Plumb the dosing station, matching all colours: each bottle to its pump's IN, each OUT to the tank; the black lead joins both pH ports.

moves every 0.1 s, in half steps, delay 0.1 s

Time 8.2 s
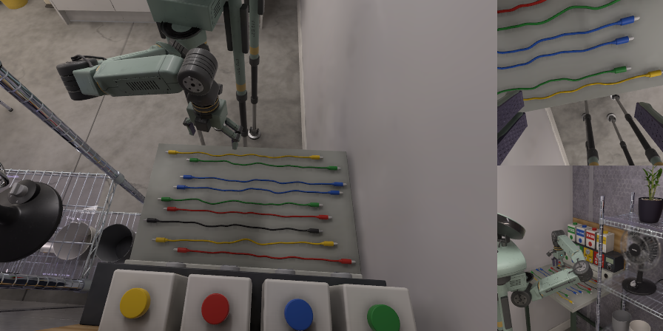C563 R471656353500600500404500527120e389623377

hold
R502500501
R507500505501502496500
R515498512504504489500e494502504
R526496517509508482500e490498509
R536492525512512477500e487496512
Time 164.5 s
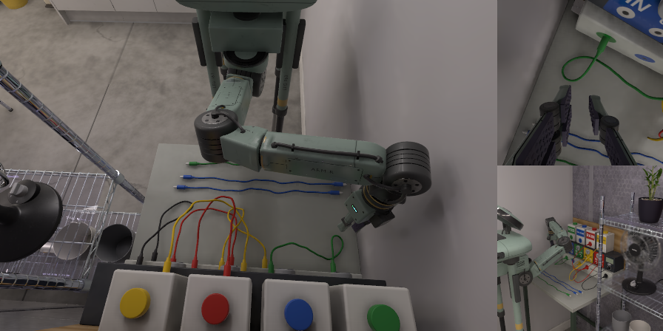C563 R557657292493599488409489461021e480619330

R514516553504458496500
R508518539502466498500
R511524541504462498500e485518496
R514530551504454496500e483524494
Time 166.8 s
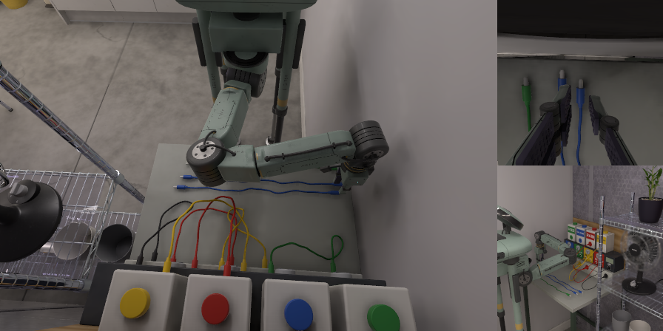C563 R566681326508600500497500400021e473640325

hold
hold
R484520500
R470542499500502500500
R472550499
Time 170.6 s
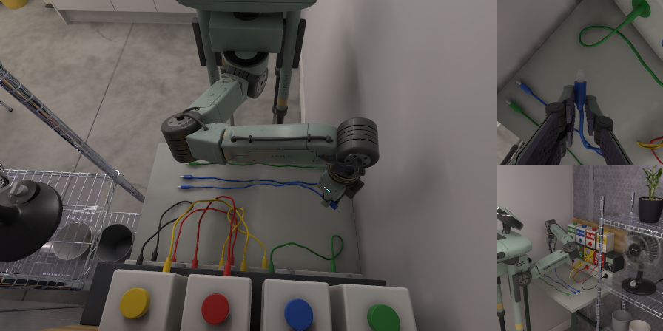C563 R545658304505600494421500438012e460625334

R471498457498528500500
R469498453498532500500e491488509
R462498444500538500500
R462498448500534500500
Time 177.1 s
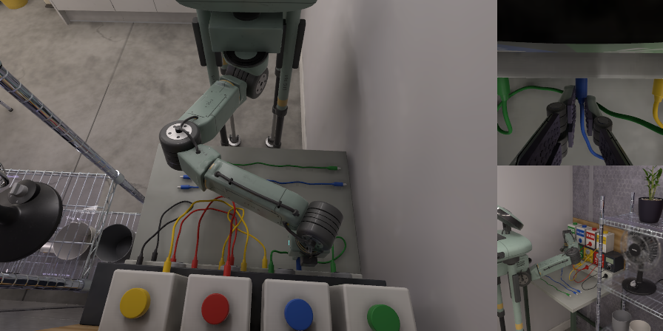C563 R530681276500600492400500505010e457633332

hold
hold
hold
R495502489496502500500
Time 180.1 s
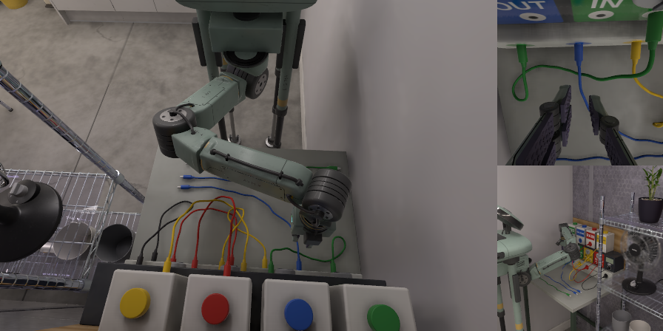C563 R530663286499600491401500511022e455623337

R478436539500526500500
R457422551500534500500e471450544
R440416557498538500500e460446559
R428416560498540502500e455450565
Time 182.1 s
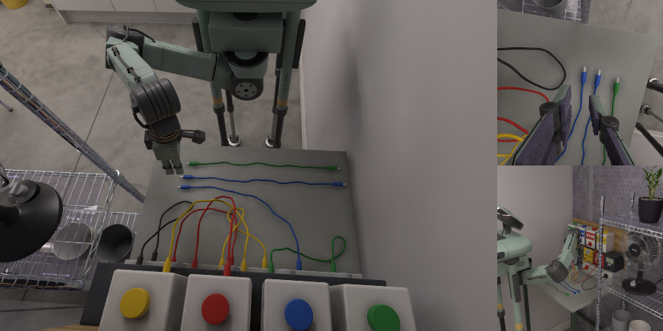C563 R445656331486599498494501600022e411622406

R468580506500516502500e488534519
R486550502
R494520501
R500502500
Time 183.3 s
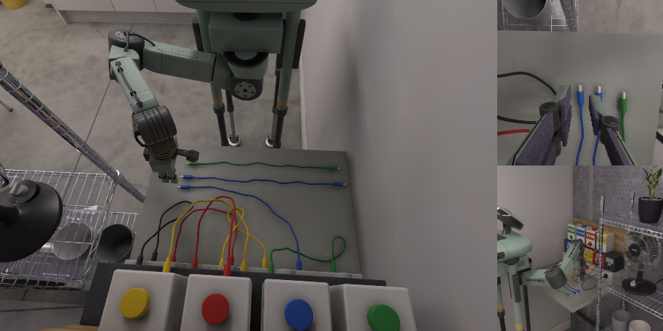C563 R439671331484599500504500600022e408630410

R534570500500494500500
R536574500500494500500e494522485
R526564501500494500500e496520486
R514550500
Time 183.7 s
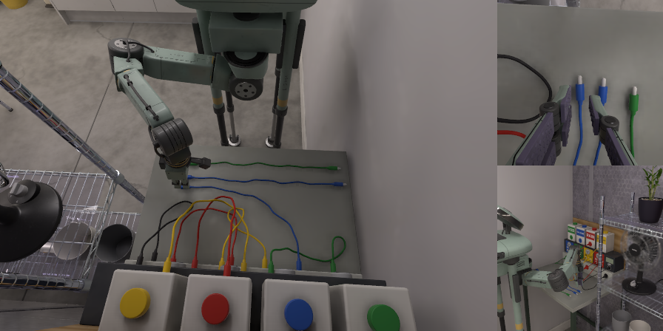C563 R445684331484599500501500600022e407634407

R506540501
R502528502
R500514500
hold
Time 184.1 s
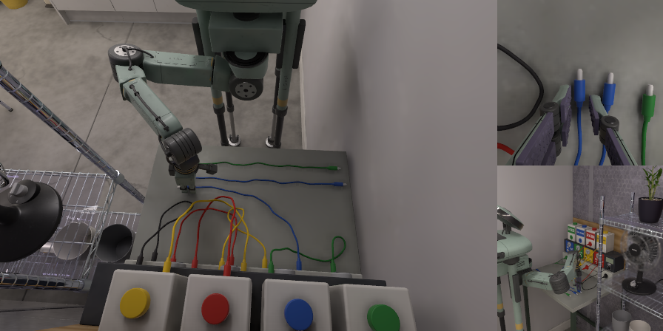C563 R447693332484599500499500600022e406638406

R500502500500500500479
hold
hold
hold
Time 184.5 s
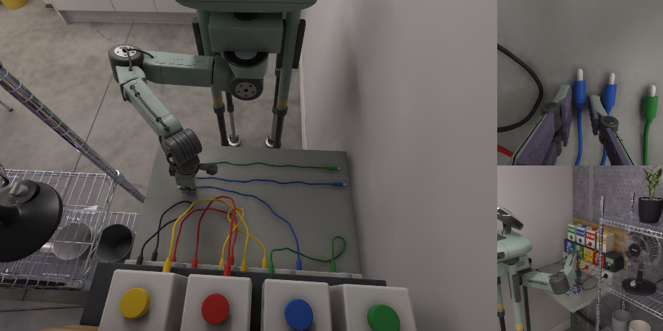C563 R447694332484599500499500600015e406638406

hold
hold
hold
hold
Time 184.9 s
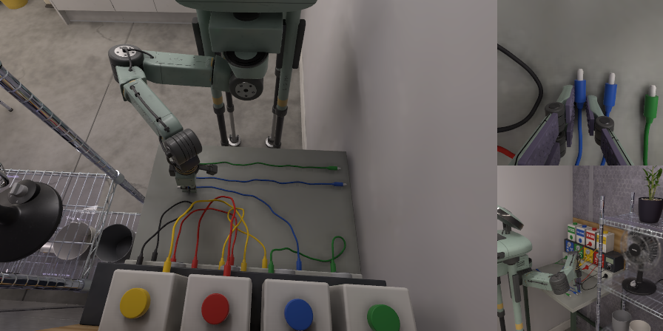C563 R447694332484599500499500600013e406638406

hold
hold
R500474498
R502444498
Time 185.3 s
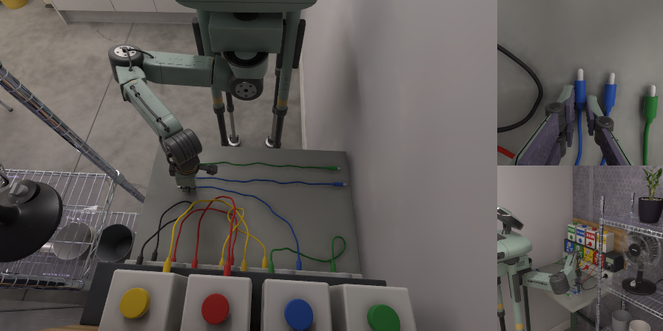C563 R447693332484599500499500600012e406638406

R511414493e513454487
R519394488e518440480
R522388483e523438471
R524384481e525440469
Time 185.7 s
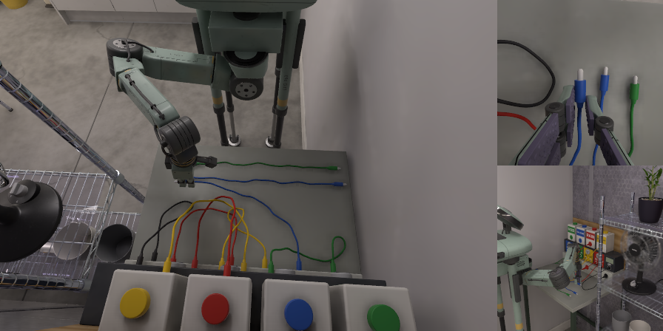C563 R449677330484599500499500600013e408630404

R524386483e529442469
R528386485500498498500e526454465
R539402490494490497500e517476470
R548420495487482493500e512484481
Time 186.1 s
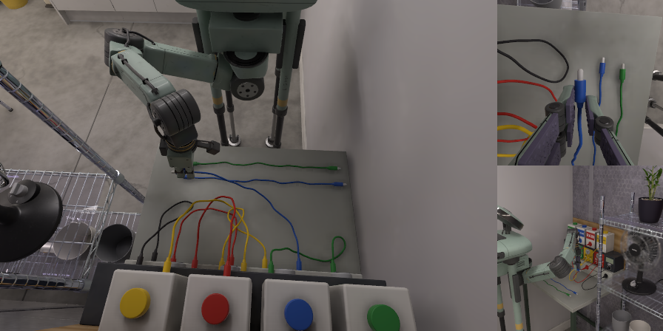C563 R456650326485599499498501600013e414617396

R544450499489482495500
R538474502494484499500
R552484498494478503500
R572480492492470503500
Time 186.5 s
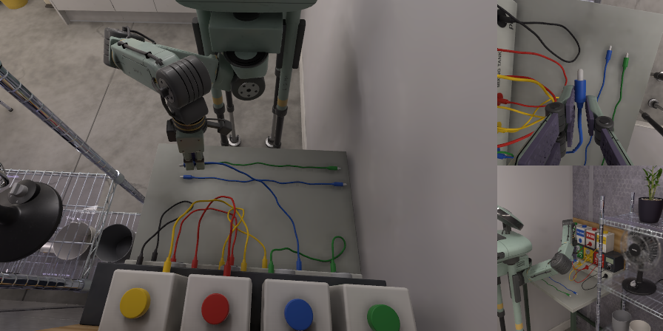C563 R464641326488599491487508599013e416615394

R575480486494468503500
R566484483494472501500
R556488480494476497500
R552490478493476495500
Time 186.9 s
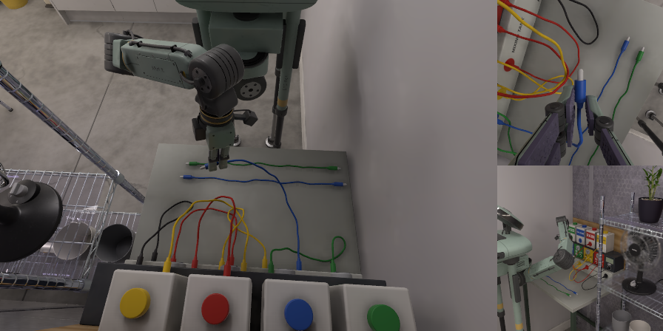C563 R480636323489598483464512592012e421612383

R565492469491470493500
R587492454487460493500e524514429
R600500445485454492500
R606510438485450488500
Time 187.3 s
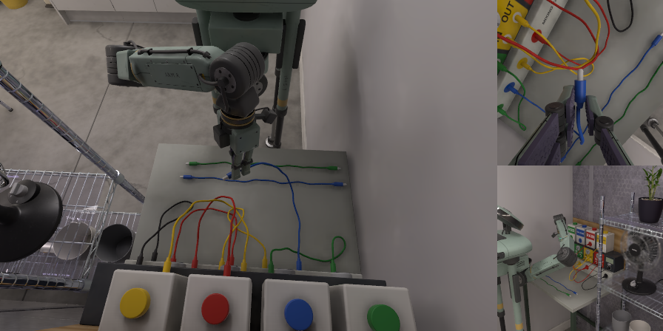C563 R493635317497597476446519582012e424613374

R599522435486452485500
R593534435488452485500e525548433
R585552436488450485500e521560437
R579562435490450483500e517578440
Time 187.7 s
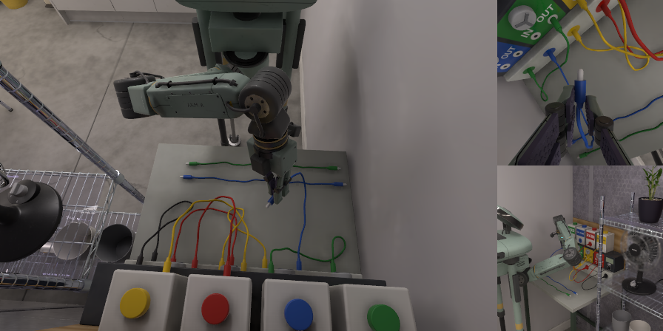C563 R517640302518593469421533552012e432624353

R573568435492452483500e520584443
R567570436494454483500
R557564437494456485500
R542552443496464486500
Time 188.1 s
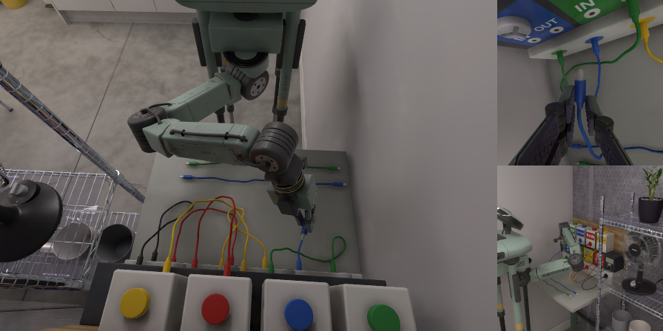C563 R531653290537589474413543524012e437637344

R525538453497476490500
R512528462497486494500
R506522465
R506522465e515508488
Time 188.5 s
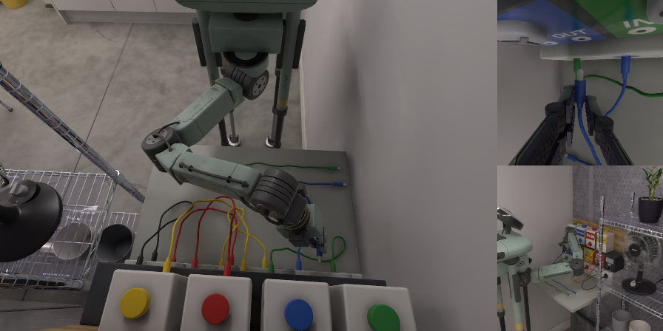C563 R538661280548586481413549505012e442648338

R503516475500500500500e508498495
R501506492e504498498
hold
hold
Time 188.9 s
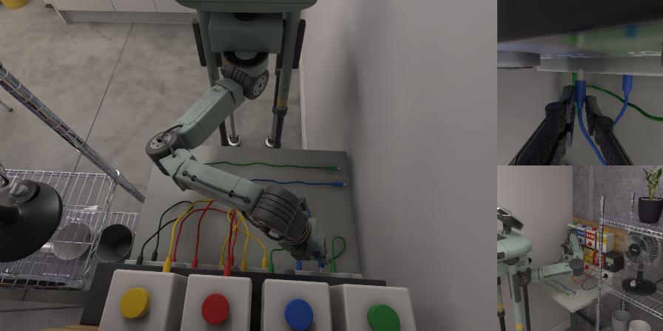C563 R538664275548586481413550505012e444649336

hold
R499500490
R500500480498500498500
R500500480
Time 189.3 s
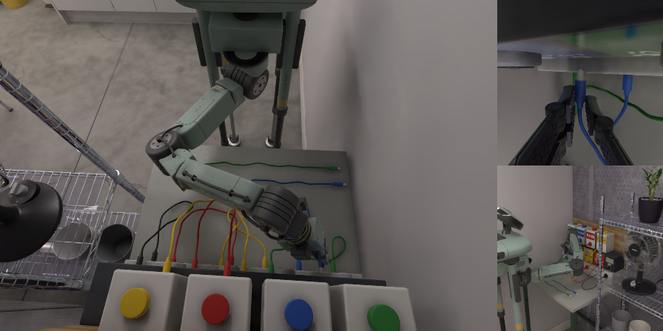C563 R538664274548586481413550505012e444649336

R498500484
R498500484
R498502482498502500500
R498502478494504501500
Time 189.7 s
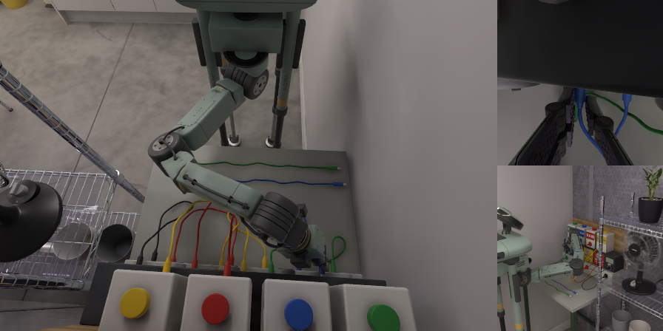C563 R538664271549585481414550504012e446650335

R497504470492504501500
R494504468
R494504464494504499500
R494504464
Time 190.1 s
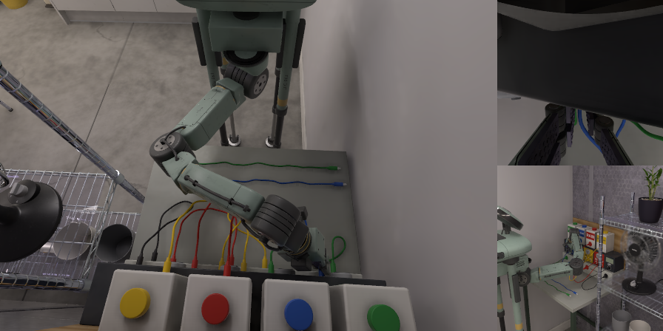C563 R538664269548585480413550504012e447650334

R495504474
R499502488496504498500
R500500502500502500500e496494502
R500498504e494492505
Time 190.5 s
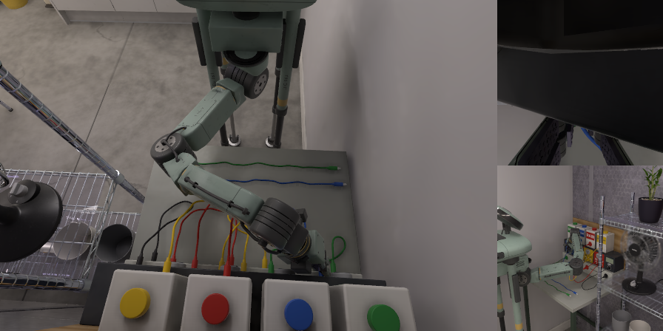C563 R538664268548585480413550504012e447650334

R500498504
hold
hold
R499502494498502500500
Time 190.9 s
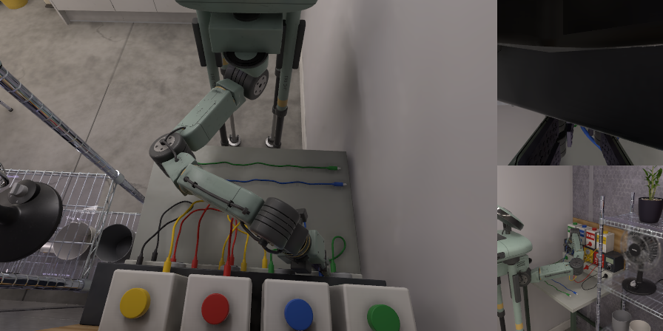C563 R538664268548585480413550504012e446649335

R496504484494504501500
R493504477
R492504469
R492506469
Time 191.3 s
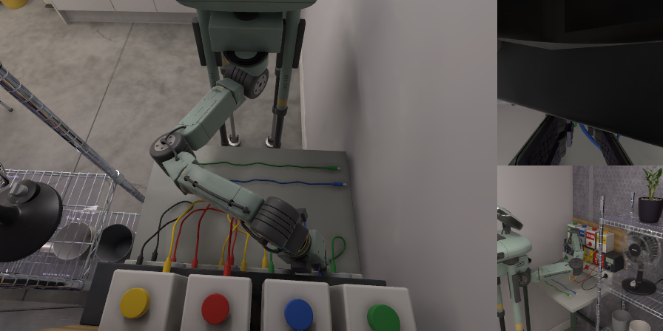C563 R538664268548586481413550503013e447649334

R493504471494506499500
R496502486496504498500
R500500500500502498500
R502500504
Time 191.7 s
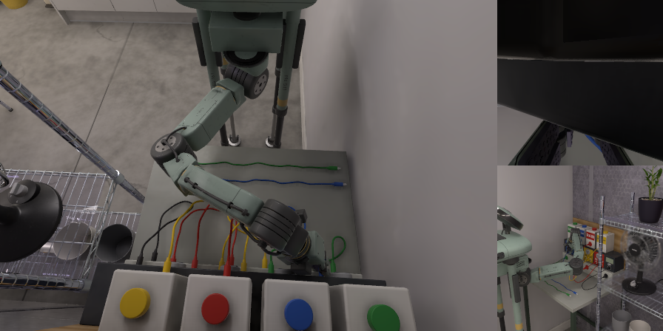C563 R538664268549585481414550503012e447650334

hold
hold
R500500502500500500510
R500500502500500500509
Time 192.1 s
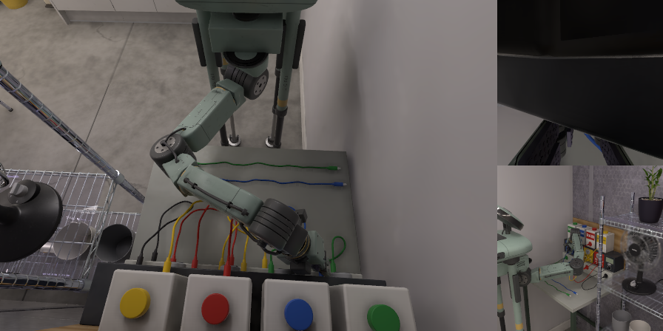C563 R538664268549585481414550504013e447650334

hold
hold
R498496502
R494484519500496502500e491486507
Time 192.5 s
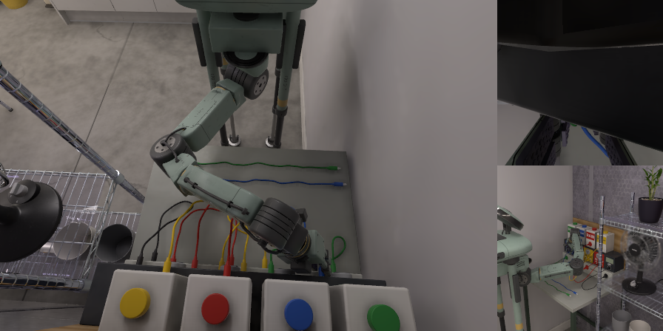C563 R538664268549585481414550504022e447650334

R490472539501488506500e489478509
R491470565501470510500e493480507
R497476583502456514500e500484502
R508482586500450516500e510480497
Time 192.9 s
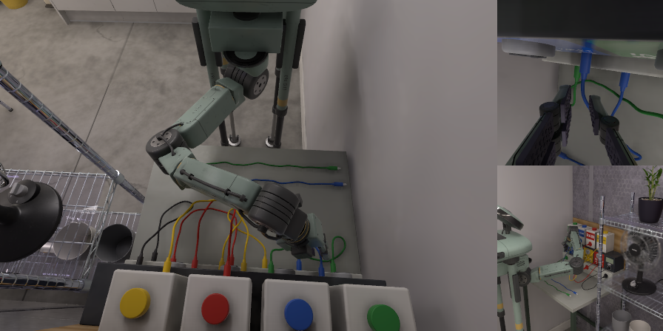C563 R537659281546588490411545487022e445646336

R517488581500450516500e521480490
R523494558499462512500e521482490
R525500542499472510500e525486487
R534506549497466512500
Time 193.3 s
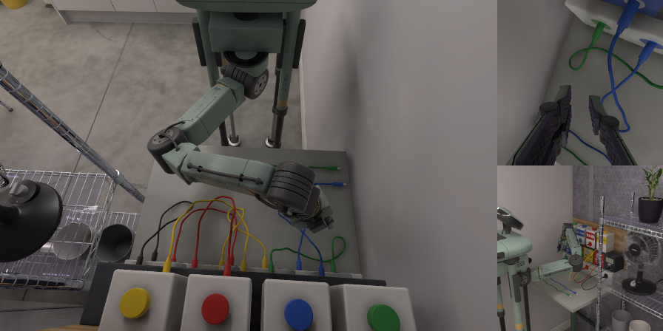C563 R540657293539592500414536463022e447643335

R540512556497460512500
R538516552497462510500
R529518541497468508500
R531520543495466509500
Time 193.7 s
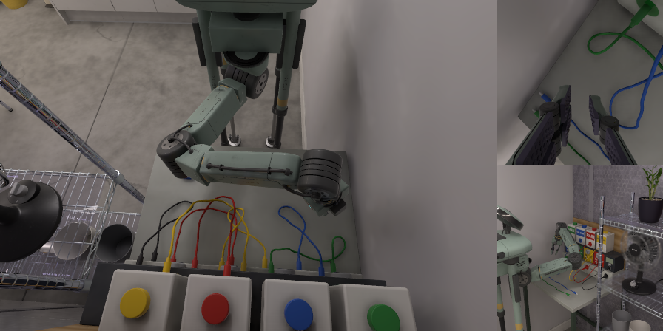C563 R548660304530595507424528441022e454642331

R535524546493464511500e533494486
R538528552491462511500e533486488
R536528548491464509500e526472495
R531522541493468507500e522472498
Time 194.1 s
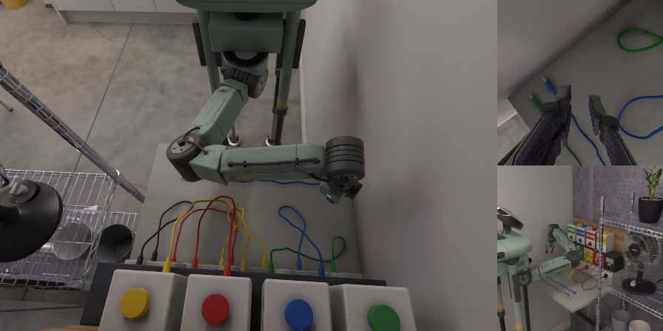C563 R555665314521597508441519422022e461641329

R529520539495470507500e525488493
R533524545491464507500e535498488
R538530552489458507500e543498487
R535526546491464505500
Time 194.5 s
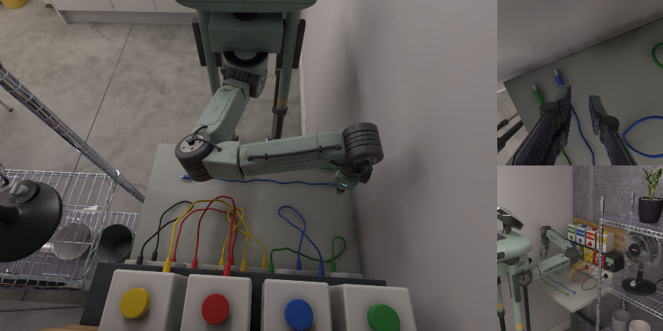C563 R562670323513599506463511408022e467637327

R528520535492472503500
R526524533490472503500
R526534535490468503500
R517536524492474503500
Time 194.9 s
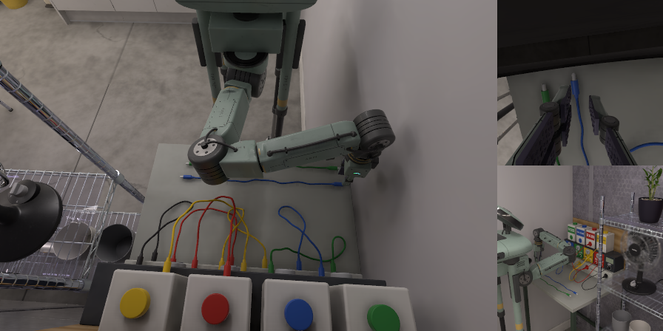C563 R569677333509600501488502401022e476638324

R507530509496484500500
R500516500
R500506500
hold
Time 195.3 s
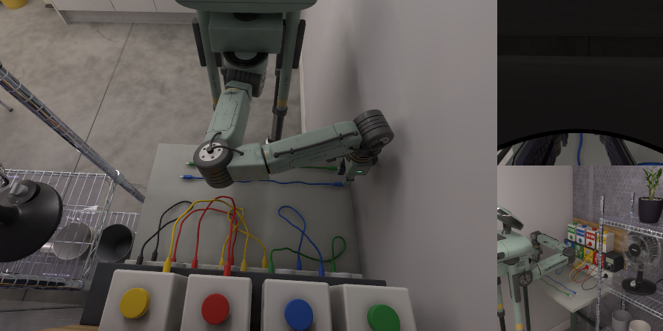C563 R570681334508600500495500400022e477640324

hold
R484520500
R472542501498502502500e470514503
R472552501
R484544502
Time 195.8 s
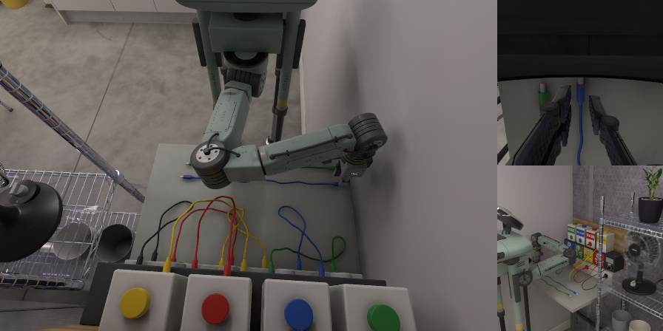C563 R567686334508600500494500400022e474642324

R492538501
R498526500
R500514500
hold
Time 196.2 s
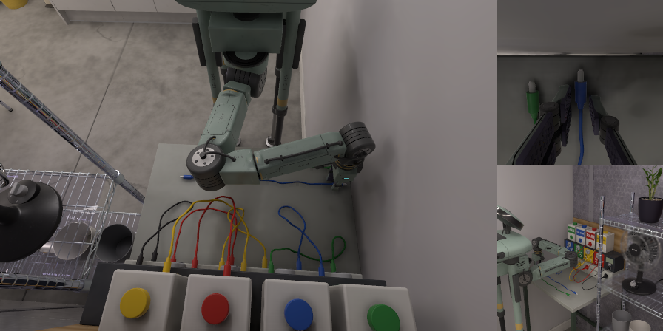C563 R565694334507600499494500400022e472646324

hold
R500502500500500500478
hold
hold
